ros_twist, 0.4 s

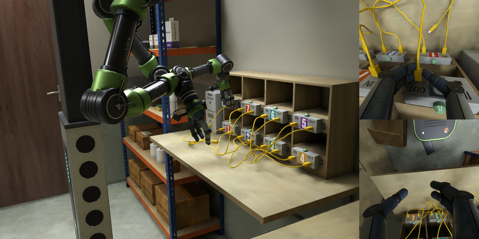R 283 -213 1060, 26 0 -96, 0 100 0, 46, tips 0 -31 145, 12 31 147, -12 32 146. L 669 212 1068, 17 -15 -97, 12 99 -13, 7, tips 0 12 143, 12 -11 146, -12 -13 146. Base. Camera -247 -1193 1402, 40 89 -23, 91 -42 -5

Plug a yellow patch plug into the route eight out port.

right_twist: {linear: {x: 0.003, y: 0.000, z: -0.001}, angular: {x: 0.00, y: 0.00, z: 0.00}}
right_gripper: {position: 0.046}
right_thumb: {thumb_x: 0.000, thumb_y: 0.000, thumb_z: 0.000}
right_index: {index_x: 0.000, index_y: 0.000, index_z: 0.000}
right_middle: {middle_x: 0.000, middle_y: 0.000, middle_z: 0.000}
left_twist: {linear: {x: -0.013, y: 0.000, z: -0.002}, angular: {x: 0.00, y: 0.00, z: 0.00}}
left_gripper: {position: 0.045}
left_thumb: {thumb_x: 0.000, thumb_y: 0.116, thumb_z: 0.041}
left_index: {index_x: 0.000, index_y: -0.109, index_z: 0.029}
left_middle: {middle_x: 0.000, middle_y: -0.105, middle_z: 0.029}
cmd_vel: {linear: {x: 0.001, y: 0.000}, angular: {z: -0.001}}
